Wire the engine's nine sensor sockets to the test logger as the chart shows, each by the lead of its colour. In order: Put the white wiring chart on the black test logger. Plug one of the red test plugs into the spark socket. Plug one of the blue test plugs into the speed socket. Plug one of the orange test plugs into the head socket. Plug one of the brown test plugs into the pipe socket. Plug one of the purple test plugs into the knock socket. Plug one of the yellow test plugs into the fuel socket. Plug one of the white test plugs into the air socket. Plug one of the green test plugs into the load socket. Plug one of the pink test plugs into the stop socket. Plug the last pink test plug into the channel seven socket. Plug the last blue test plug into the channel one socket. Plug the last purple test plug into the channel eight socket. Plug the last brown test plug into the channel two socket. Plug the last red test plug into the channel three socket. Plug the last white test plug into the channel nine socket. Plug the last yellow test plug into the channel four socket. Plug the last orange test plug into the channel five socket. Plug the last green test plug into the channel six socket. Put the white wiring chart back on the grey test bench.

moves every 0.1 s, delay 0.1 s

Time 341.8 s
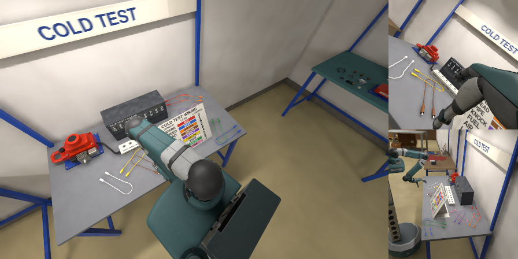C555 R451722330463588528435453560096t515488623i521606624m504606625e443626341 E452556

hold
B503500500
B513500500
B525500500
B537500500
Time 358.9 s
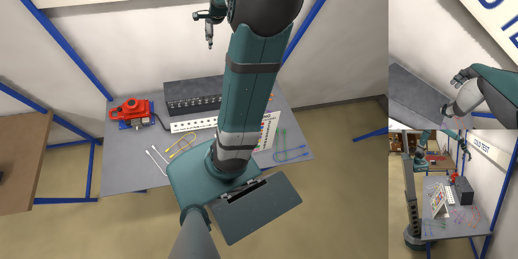C566 R518621419502599484494516599056t515512624i521582625m504582625e525531317 E475566

R512509492498499498500
R519516486496498497500
R524521480495497496500
R530527474494496496500
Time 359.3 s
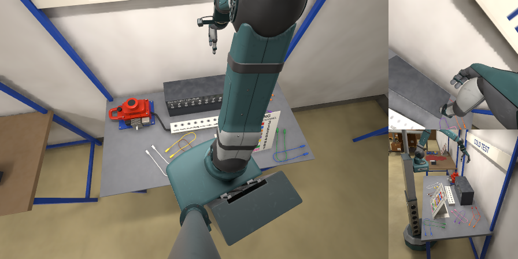C566 R523625415505598481493519598056t515512624i521582625m504582625e526531316 E475566

R534530469493496496500
R536532467492496496500
R538533467491496496500
R539534467491496497500
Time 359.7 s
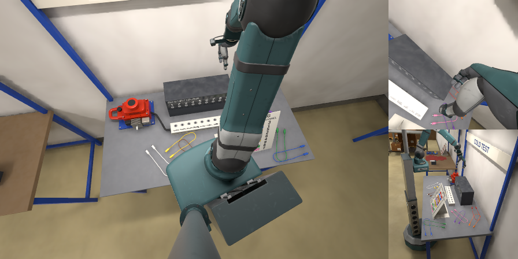C566 R538639401513595471489531594056t515512624i521582625m504582625e530531316 E475566

R538533467491497498500
R538533466491497498500
R539533466491498499500
R539533467492498500500
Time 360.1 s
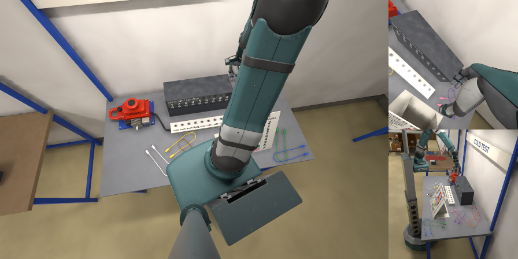C566 R554653386518590459486543589056t515512624i521582625m504582625e535533319 E475566

R539534467492498500500
R539533467492499501500
R538533466492500502500
R538533467493500503500
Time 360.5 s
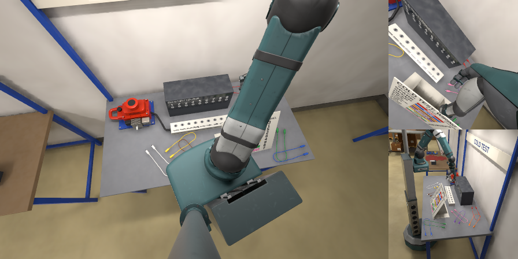C566 R570667371518584449484554583056t515512624i521582625m504582625e545537325 E475566

R535532469493500503500
R525530478495499502500
R512527490498498501500
R503523500
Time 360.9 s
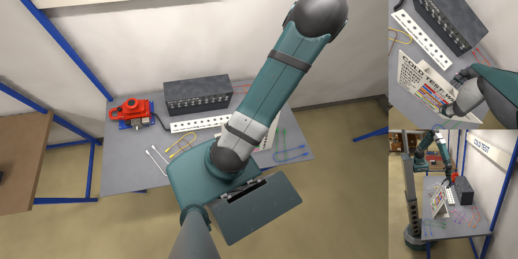C566 R582681360515580442481560578056t515512624i521582625m504582625e557545330 E475566

R499518504500499500500
R499510504500499500500
R500503501
hold
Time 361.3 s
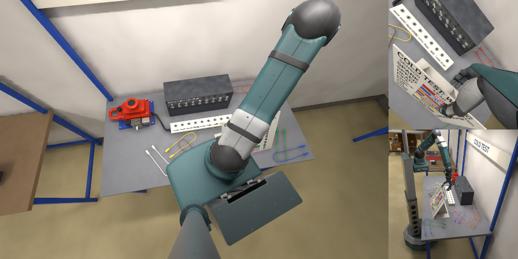C566 R583687361515580442479560577056t515512624i521582625m504582625e561551334 E475566

hold
R500506498
R501513495500501500500
R502518492
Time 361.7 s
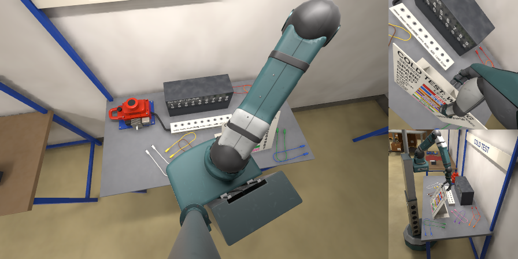C566 R583689360515580442480560577056t515512624i521582625m504582625e561551335 E475566

R501520491500501500500
R501521491500502500500
R501520492
R501518493500501500500
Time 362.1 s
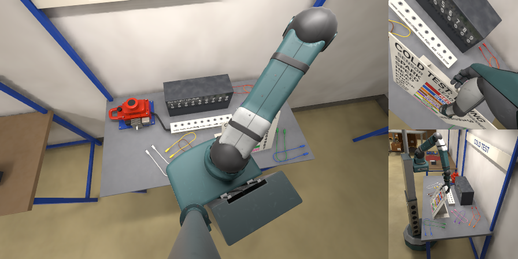C566 R583698356514580441481561577056t515512624i521582625m504582625e565556337 E475566

R501514494
R501508496
hold
hold
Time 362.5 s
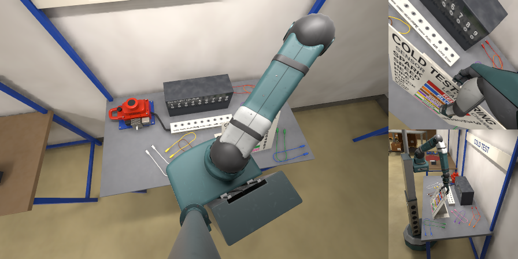C566 R584703354513580441482561578056t515512624i521582625m504582625e568560339 E475566

hold
Rt500505500i500495500m500495500
hold
Rt500505500i500495500m500495500
Rt500504500i500495500m500495500
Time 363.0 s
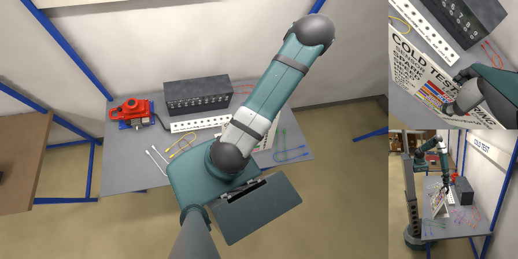C566 R584702354513580441482560578048t515515624i521578625m504578625e568560339 E475566

Rt500504500i500496500m500495500
Rt500504500i500496500m500495500
Rt500504500i500496500m500495500
Rt500504500i500496500m500495500
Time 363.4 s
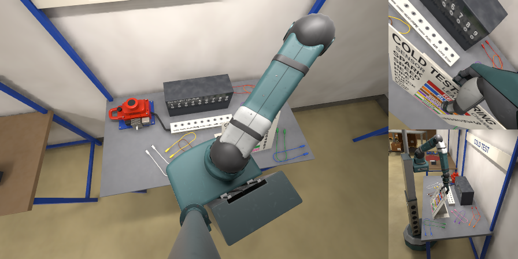C566 R584702354513580441482560578038t515520624i521573625m504572625e568560339 E475566

Rt500504500i500496500m500495500
Rt500504500i500496500m500495500
Rt500504500i500496500m500495500
Rt500505500i500496500m500495500
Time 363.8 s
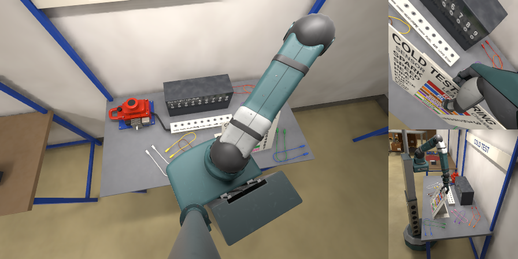C566 R584702354513580441482560578028t515524624i521568625m504566625e568560339 E475566

Rt500505500i500496500m500495500
Rt500505500i500496500m500495500
Rt500505500i500496500m500495500
Rt500505500i500496500m500495500
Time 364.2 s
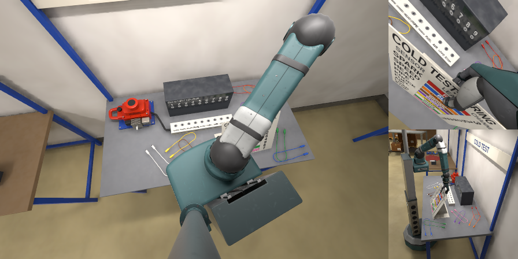C566 R584702354513580441482560578017t516530625i521563625m504560625e568560339 E475566

Rt500505500i500496500m500495500
Rt499505500i500496500m500495500
Rt499505500i500496500m500495500
Rt500505500i500495500m500496500
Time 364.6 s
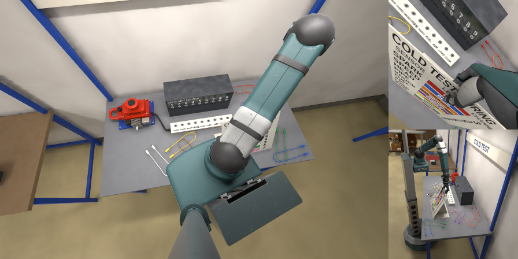C566 R584702354513580441482560578007t515535625i521559625m504555625e568560339 E475566

Rt500505500i500495500m500500499
Rt500501499i500495500
Rt500502499i500496500m500498499
Rt501513495i499494497m501493498
